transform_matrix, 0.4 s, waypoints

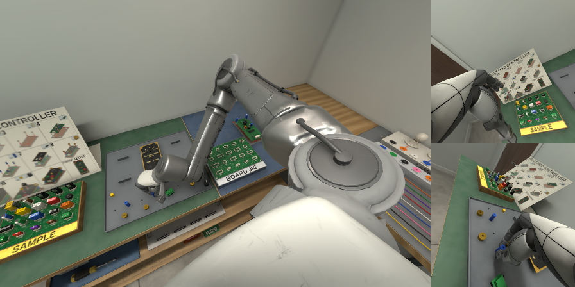R 486 -27 27, 3 3 -100, 78 62 4, 0, tips 16 38 135, 17 61 136, 7 47 75, -10 43 66. L 579 346 417, 0 0 -100, -100 0 0, 104, tips 9 10 133, 25 -112 135, 6 -113 135, -11 -113 131. Base. Head -39 48. Camera 116 -48 637, 51 -42 -75, -63 -77 0
right matrix: -0.620 0.784 0.029 0.486 0.785 0.619 0.030 -0.027 0.006 0.041 -0.999 0.027; gripper: 0.000; thumb: 0.016 0.038 0.135; index: 0.017 0.061 0.136; middle: 0.007 0.047 0.075; ring: -0.010 0.043 0.066
left matrix: 0.000 -1.000 -0.003 0.579 -1.000 0.000 -0.002 0.346 0.002 0.003 -1.000 0.417; gripper: 0.104; thumb: 0.009 0.010 0.133; index: 0.025 -0.112 0.135; middle: 0.006 -0.113 0.135; ring: -0.011 -0.113 0.131
base: 0.000 0.000 0.000
head: -0.686 0.844

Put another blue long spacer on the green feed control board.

right matrix: -0.620 0.784 0.029 0.487 0.785 0.619 0.029 -0.027 0.005 0.041 -0.999 0.042; thumb: 0.017 0.047 0.132; index: 0.018 0.052 0.134; middle: 0.007 0.047 0.070; ring: -0.010 0.044 0.063
left matrix: 0.001 -1.000 -0.003 0.579 -1.000 -0.001 -0.002 0.346 0.002 0.003 -1.000 0.417
head: -0.684 0.844
